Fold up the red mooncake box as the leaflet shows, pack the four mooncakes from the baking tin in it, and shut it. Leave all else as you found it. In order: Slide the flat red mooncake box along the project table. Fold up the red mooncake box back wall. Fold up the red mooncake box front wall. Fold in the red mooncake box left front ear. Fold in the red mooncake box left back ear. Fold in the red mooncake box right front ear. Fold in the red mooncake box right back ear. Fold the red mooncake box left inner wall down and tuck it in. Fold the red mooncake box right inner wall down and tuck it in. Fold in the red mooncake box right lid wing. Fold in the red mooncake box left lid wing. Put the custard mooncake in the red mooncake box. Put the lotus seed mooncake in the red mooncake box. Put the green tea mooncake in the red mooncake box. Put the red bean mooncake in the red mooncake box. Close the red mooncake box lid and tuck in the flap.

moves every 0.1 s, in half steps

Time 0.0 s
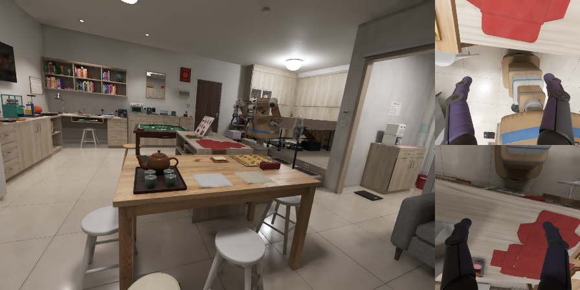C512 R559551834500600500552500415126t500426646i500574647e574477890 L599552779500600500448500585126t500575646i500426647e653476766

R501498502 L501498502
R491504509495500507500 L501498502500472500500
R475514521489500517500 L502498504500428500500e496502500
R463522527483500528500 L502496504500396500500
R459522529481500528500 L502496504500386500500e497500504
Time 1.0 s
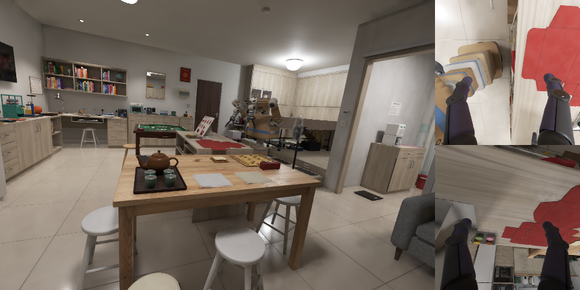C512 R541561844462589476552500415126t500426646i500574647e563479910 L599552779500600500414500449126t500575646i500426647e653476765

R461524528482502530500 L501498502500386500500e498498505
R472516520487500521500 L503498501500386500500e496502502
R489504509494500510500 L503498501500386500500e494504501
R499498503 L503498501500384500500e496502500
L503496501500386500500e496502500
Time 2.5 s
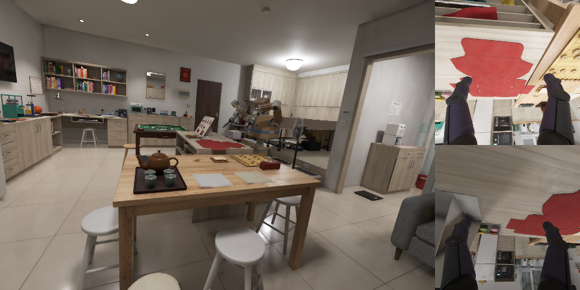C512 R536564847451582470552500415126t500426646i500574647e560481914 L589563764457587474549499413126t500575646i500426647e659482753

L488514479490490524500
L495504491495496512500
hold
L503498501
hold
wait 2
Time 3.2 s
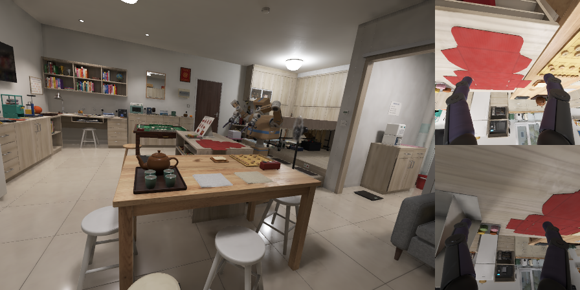C512 R536564847451582470552500415126t500426646i500574647e560481914 L588564762451582470552500415126t500575646i500426647e659484751

R504496503 L504494503
hold
hold
R501496502
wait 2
B500502504
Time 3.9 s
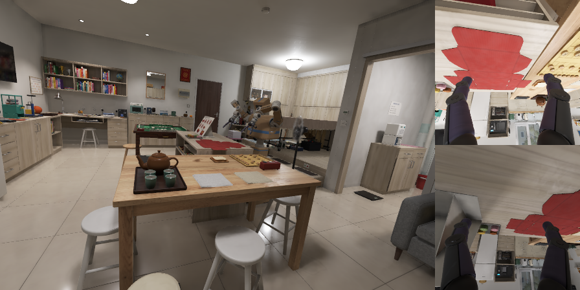C512 R536564848451582470552500415126t500426646i500574647e560481915 L588564762452582471552500415126t500575646i500426647e659483751

B499504512
B498507521
B497511528
B497514536
B496516543
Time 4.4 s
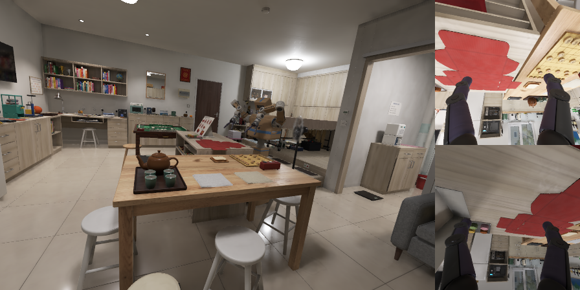C512 R541564835454582466559500419126t500426646i500574647e560481904 L600564754454582467559500419126t500575646i500426647e671483749

B495519551
B494521557
B494523563
B493525568
B492528573
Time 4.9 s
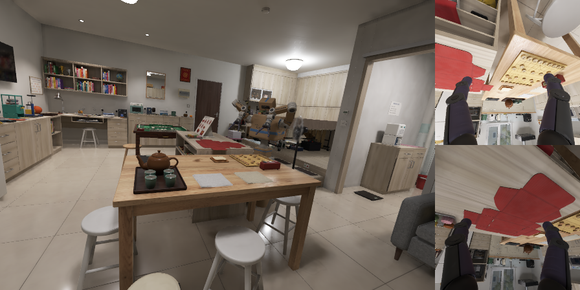C512 R556564807461582458573500431126t500426646i500574647e562481874 L629564738461582459573500431126t500575646i500426647e704483747

B492529578
B492529580
R501498502 B491531584
B490532585
B490532587
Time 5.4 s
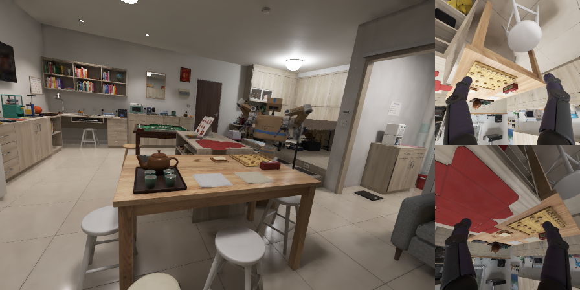C512 R593564767476582448591500458126t500426646i500574647e576481836 L684564725476582449591500458126t500575646i500426647e749483756

B490532587
B491532585
B491531584
B491531584
B492529578
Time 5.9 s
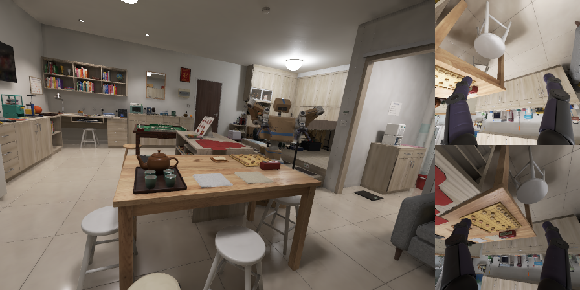C512 R635564743491582444599500485126t500426646i500574647e602481802 L735564729491582444599500485126t500575646i500426647e792483779

B492528575
B492526572
B493524566
B494523562
B495521554
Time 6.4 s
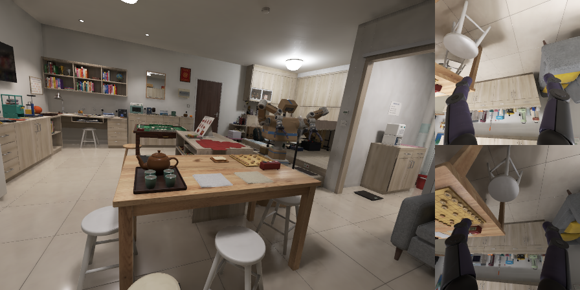C512 R679564733506582443599500512126t500426646i500574647e631481781 L778564744506582444599500511126t500575646i500426647e820483807

B495518547
B496515541
B497512533
B498509525
B498507517
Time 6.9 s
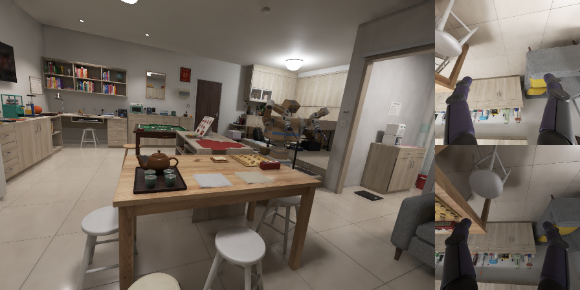C512 R706564732515582445596500527126t500426646i500574647e648481773 L802564759515582445596500527126t500575646i500426647e831484824

B499504509
B501501503
B504500501
B508502501
B513504501
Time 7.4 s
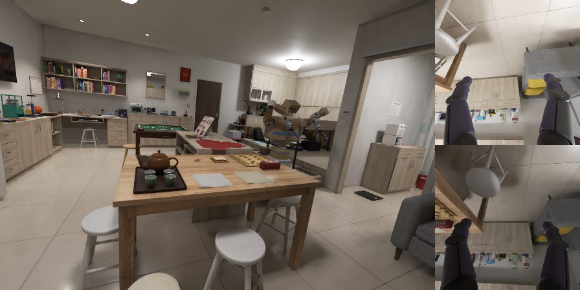C512 R709564731517582445596500529126t500426646i500574647e651481771 L805563760516582446596500529126t500575646i500426647e834484825

B517505502
B521505503
B525506504
B528507504
B532509505
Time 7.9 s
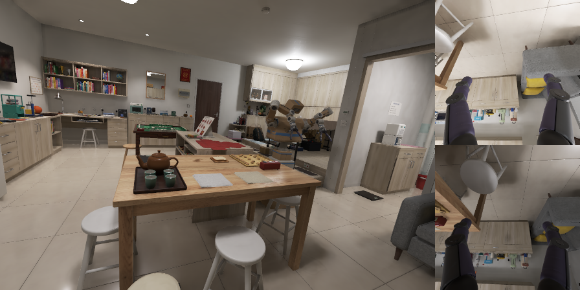C512 R716564722517582445595500530126t500426646i500574647e658481760 L812564752517582446595500530126t500575646i500426647e840484816

B534510505
B537510506
B541511506
B543512507
B545512507
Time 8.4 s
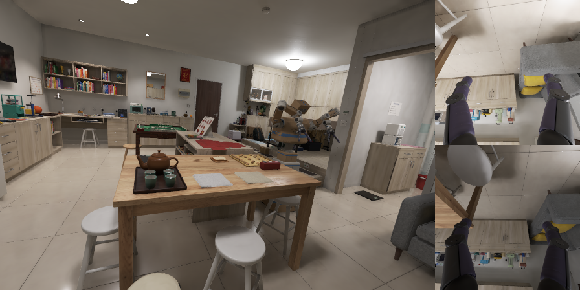C512 R730564705518582446595500532126t500426646i500574647e671481741 L825564737518582446595500532126t500575646i500426647e852484802

B548513507
B549513507
B549514508
B550514508
B549514508
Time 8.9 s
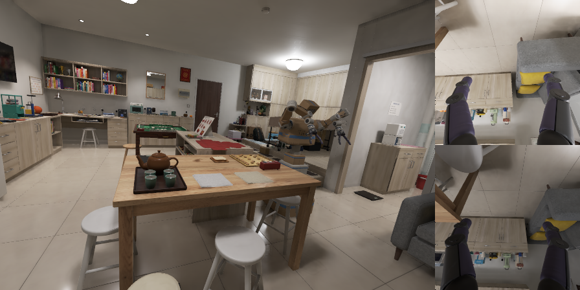C512 R750564681520582446594500535126t500426646i500574647e689481717 L844564716520582447594500535126t500575646i500426647e868484783

B550513508
B550513508
B549513507
B549514507
B546513507
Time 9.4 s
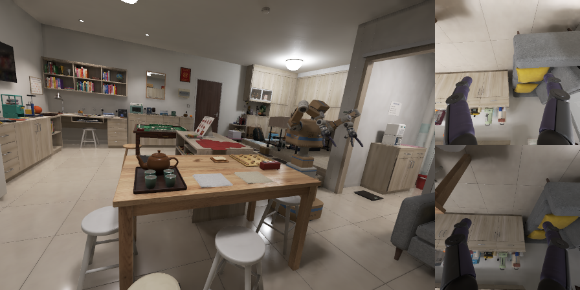C512 R769564659521582447593500537126t500426646i500574647e707481694 L862564696521582447593500537126t500575646i500426647e884484764

B544512507
B542511507
B539511506
B538510506
B535510505
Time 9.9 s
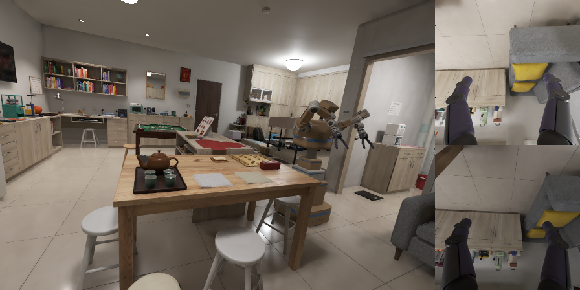C512 R784564643522582447592500539126t500426646i500574647e723481674 L876563682522582448592500539126t500575646i500426647e898483749

B530508505
B528508504
B524506503
B520505503
B516504503
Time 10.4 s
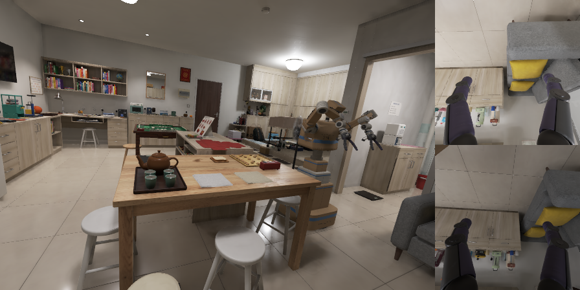C512 R796564630523582448591500541126t500426646i500574647e733481662 L888564671523582448591500541126t500575646i500426647e907483740

B512504502
B507502501
hold
hold
hold
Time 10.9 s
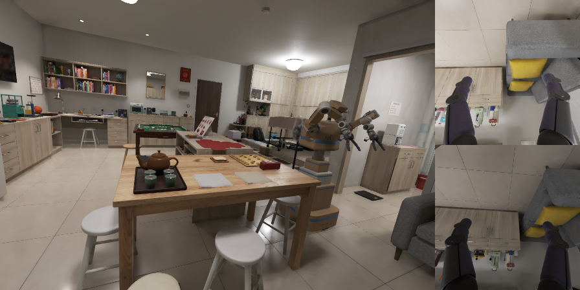C512 R799564627523582448591500541126t500426646i500574647e736481659 L890564669523582448591500541126t500575646i500426647e910483737

hold
hold
B501500500
B503500498
B507500496
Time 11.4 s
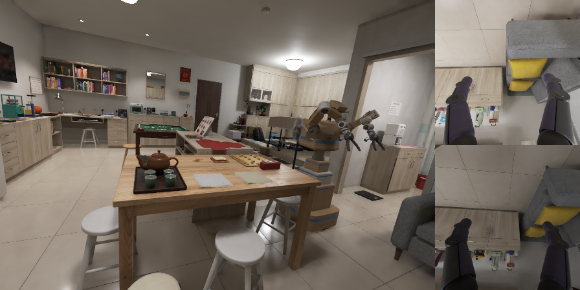C512 R799564627523582448591500541126t500426646i500574647e736481659 L890564668523582448591500541126t500575646i500426647e910484737

B511501494
B515501492
B518501490
B522501488
B526502485
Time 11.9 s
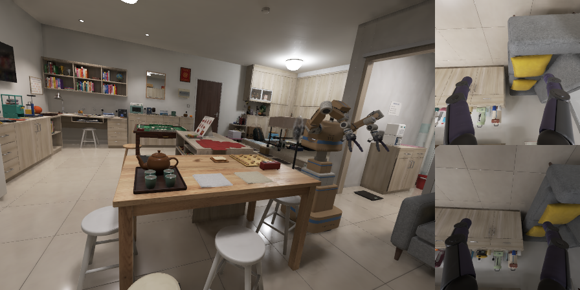C512 R799564620522582447592500538126t500426646i500574647e737481654 L891564658522582447592500538126t500575646i500426647e913484726

B529502483
B532501482
B535501481
B539502479
B541502477
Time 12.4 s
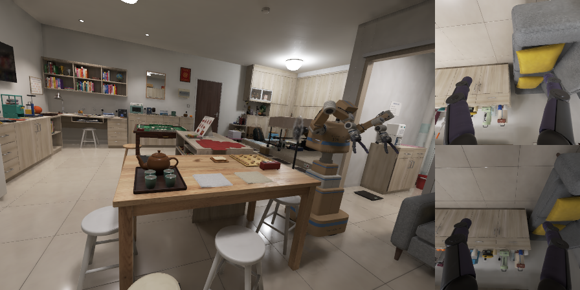C512 R798564604518582446595500532126t500426646i500574647e738481642 L893563636518582446595500532126t500575646i500426647e919484702

B542502476
B545502475
B547502474
B548502473
B549502472
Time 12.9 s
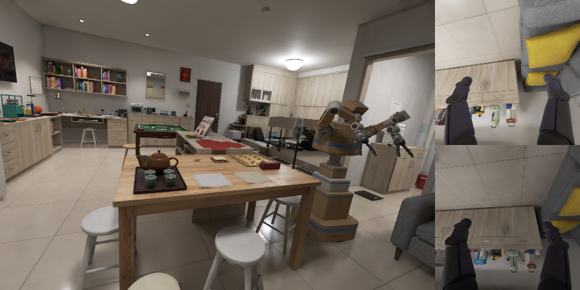C512 R795564586514582444597500524126t500426646i500574647e739481627 L892564610513582445597500524126t500575646i500426647e924484670

B549502473
B550502473
B550502472
B550501472
B550502472
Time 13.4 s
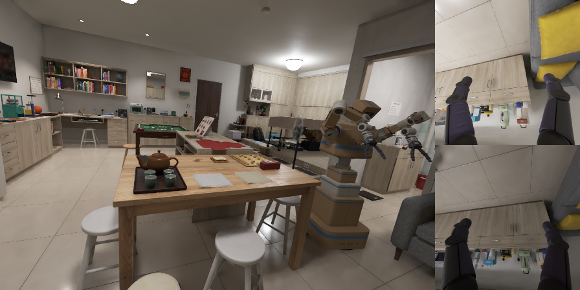C512 R790564563508582443599500514126t500426646i500574647e738481610 L889564577508582444599500514126t500575646i500426647e927483634

B549502473
B549502473
B547502474
B545502474
B543502475
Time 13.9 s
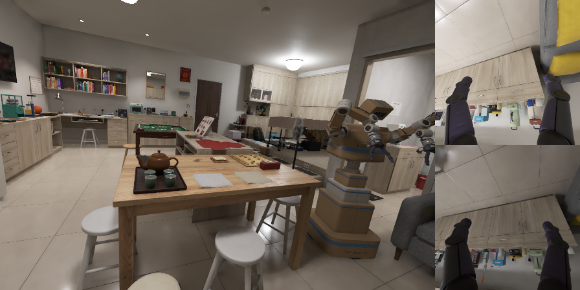C512 R782564540502582443600500503126t500426646i500574647e735481594 L882564543502582443600500503126t500575646i500426647e926483600

B541501477
B539501479
B536502481
B532502482
B530501483
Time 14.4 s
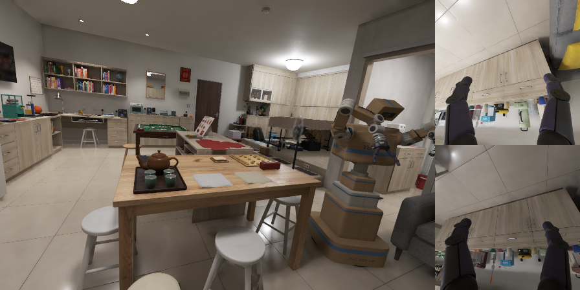C512 R774564524497582443600500496126t500426646i500574647e732481582 L874564520497582443600500495126t500575646i500426647e923483573

B527501485
B522501488
B519501489
B515501491
B511501493
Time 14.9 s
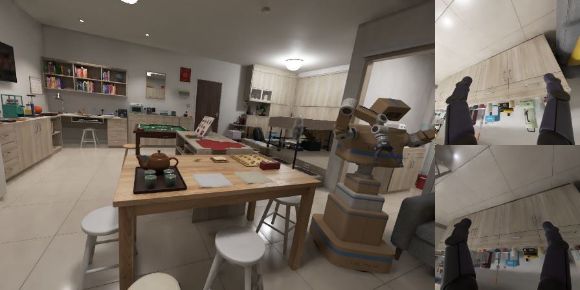C512 R770564516495582443600500491126t500426646i500574647e730481575 L869564508495582443600500491126t500575646i500426647e920483557

B507501496
hold
B502500499
B503500498
B506501497
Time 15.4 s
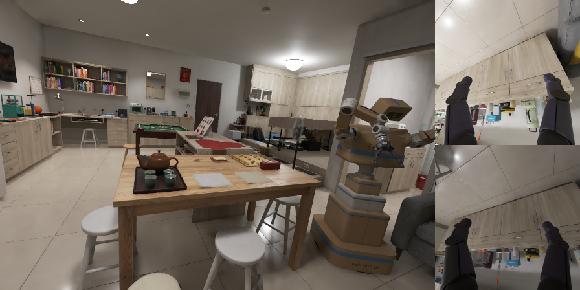C512 R768563514494582443600500490126t500426646i500574647e729481573 L868563504494582443599500490126t500575646i500426647e919483554

B508502496
B511503494
B513503492
B516504491
B518505490
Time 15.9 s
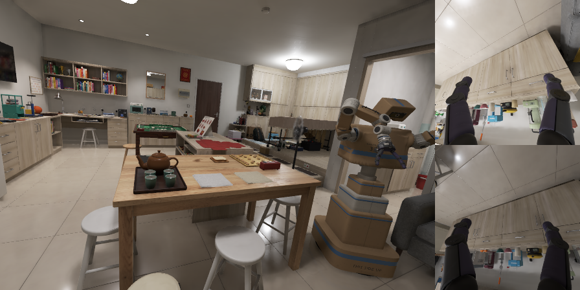C512 R767564510493582443599500488126t500426646i500574647e729481569 L866564498493582444599500488126t500575646i500426647e918484545

B520505488
B523505487
B525506486
B528507484
B529507483
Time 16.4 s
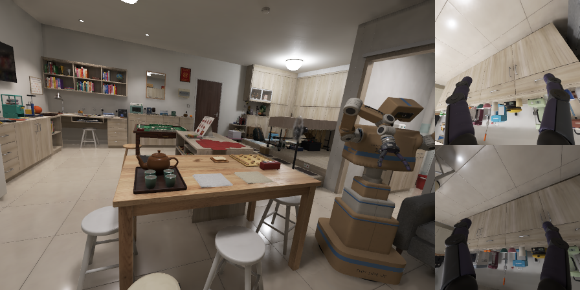C512 R763564500490582444599500483126t500426646i500574647e728481562 L862564482490582444598500483126t500575646i500426647e916484528

B531507482
B534508480
B536508479
B538509479
B540509478
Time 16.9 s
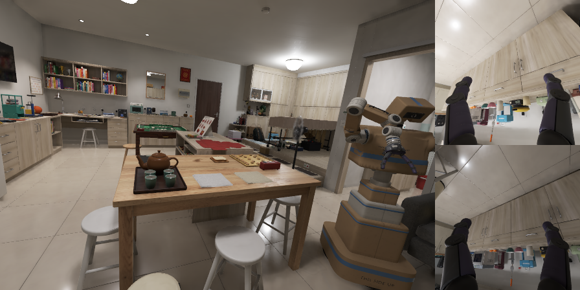C512 R757564486486582444597500476126t500426646i500574647e727481551 L854564462486582445597500476126t500575646i500426647e911484504

B541510476
B543510475
B543510475
B546510474
B546510474
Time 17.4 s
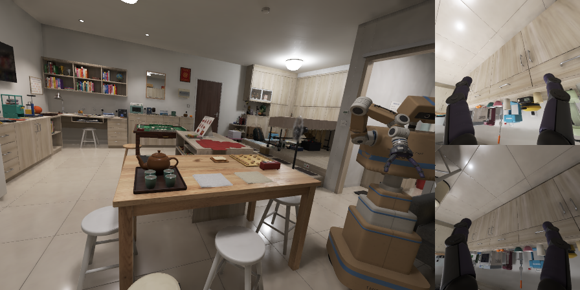C512 R747564470481582446594500467126t500426646i500574647e723481538 L842564438481582446594500467126t500575646i500426647e903484474

B548511473
B549511472
B549511472
B551511471
B550511471
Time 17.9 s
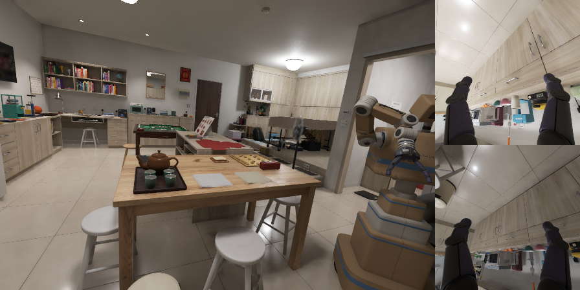C512 R735564453476582448591500458126t500426646i500574647e718481523 L826564411476582449591500458126t500575646i500426647e891484441

B552512470
B552512470
B552512470
B553512470
B551511471
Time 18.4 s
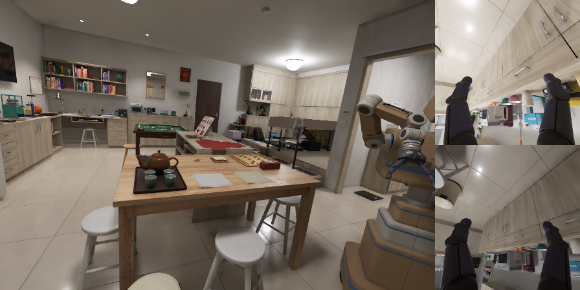C512 R722564438471582451586500449126t500426646i500574647e711481507 L808564387471582451586500449126t500575646i500426647e874484408

B552511470
B552512470
B551512471
B550511472
B550511472
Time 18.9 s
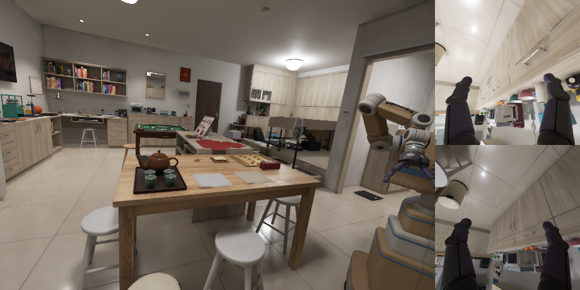C512 R704564422465582455579500439126t500426646i500574647e702481493 L784564361465582455579500439126t500575646i500426647e853483377

B549511472
B548511472
B547510473
B546510474
B544510474
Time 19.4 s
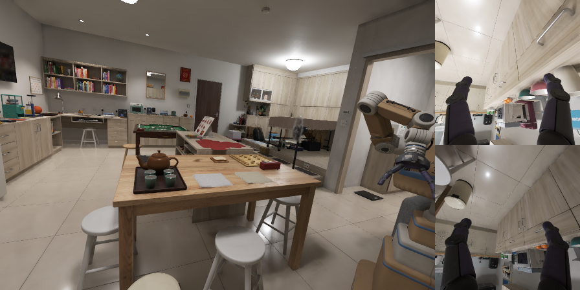C512 R687564410461582458573500432126t500426646i500574647e693481481 L760564342461582459573500432126t500575646i500426647e831483350

B542510475
B542510476
B540509478
B539509478
B535508479
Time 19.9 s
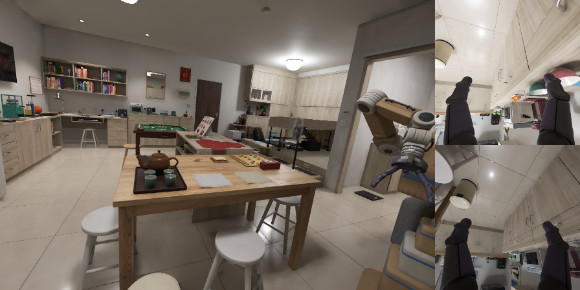C512 R672564401457582462567500426126t500426646i500574647e684481471 L739564326458582462567500425126t500575646i500426647e810483329

B534508480
B532508482
B531507483
B528507484
B526506485
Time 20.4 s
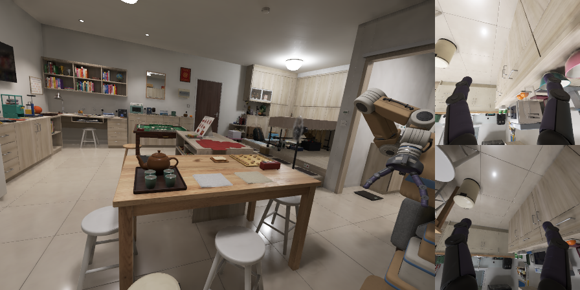C512 R661564395455582465562500422126t500426646i500574647e676481464 L723564317455582465562500422126t500575646i500426647e793483314

B524506486
B521505488
B518504489
B516504491
B514503492
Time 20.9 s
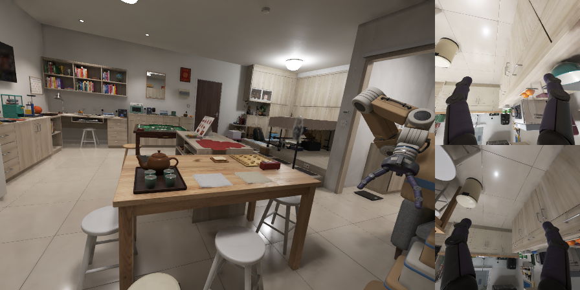C512 R653564392453582467558500419126t500426646i500574647e671481460 L711564311454582467558500419126t500575646i500426647e782483305

B511503494
B509502495
B506502496
B503501498
hold
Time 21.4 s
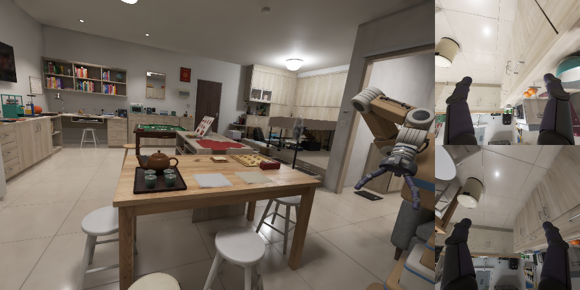C512 R649564390453582468557500418126t500426646i500574647e669481459 L706564308453582468557500418126t500575646i500426647e777483301

hold
hold
hold
hold
B501500500
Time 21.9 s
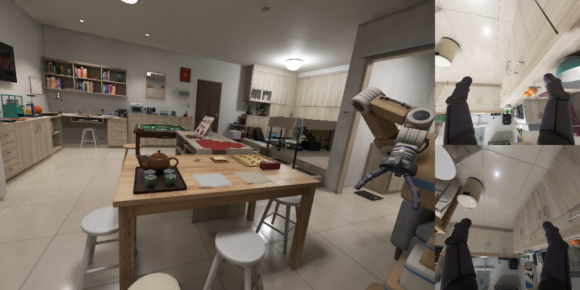C512 R649564390453582468557500418126t500426646i500574647e669481458 L706564308453582468557500418126t500575646i500426647e777484301

B503500500
B505499499
B506499499
B508499499
B510499499
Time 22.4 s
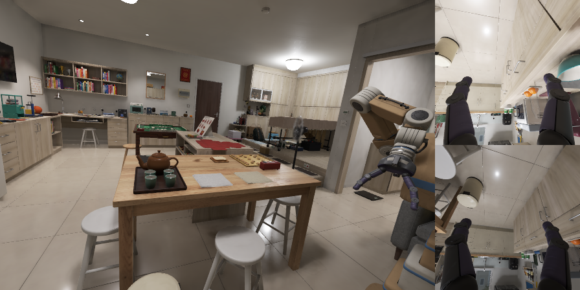C512 R646564389453582468557500418126t500426646i500574647e667481457 L703564307453582468557500418126t500575646i500426647e774484300

B512499499
B513499499
B515499499
B516498498
B518498498
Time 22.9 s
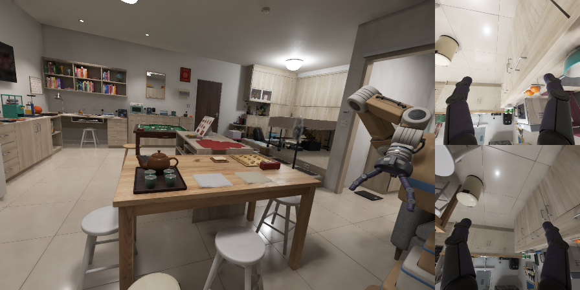C512 R640564386453582468556500417126t500426646i500574647e661481454 L697564304453582468556500417126t500575646i500426647e767484296

B520498498
B522498498
B523497498
B524497498
B526497498
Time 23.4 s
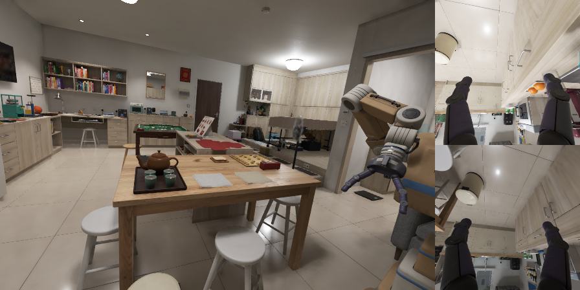C512 R630564382452582468556500417126t500426646i500574647e651481450 L685564299453582468556500417126t500575646i500426647e756484291

B527497497
B529497497
B530497497
B532497497
B534497497
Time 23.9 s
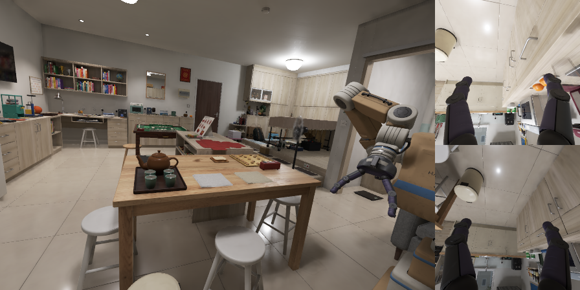C512 R617564377452582469555500416126t500426646i500574647e638481443 L673564293452582469555500416126t500575646i500426647e742484284

B534496497
B536496496
B537496496
B539496496
B539496496
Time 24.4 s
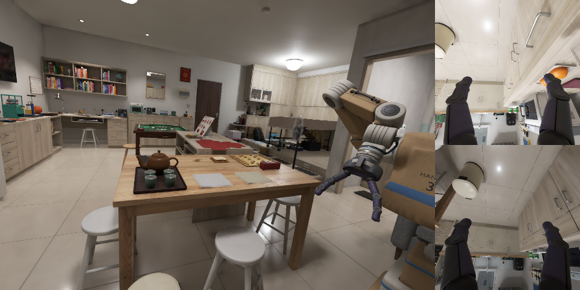C512 R599564369452582469554500416126t500426646i500574647e621481436 L653564284452582470554500416126t500575646i500426647e723484275

B541496496
B542495496
B543495496
B543495496
B545495496
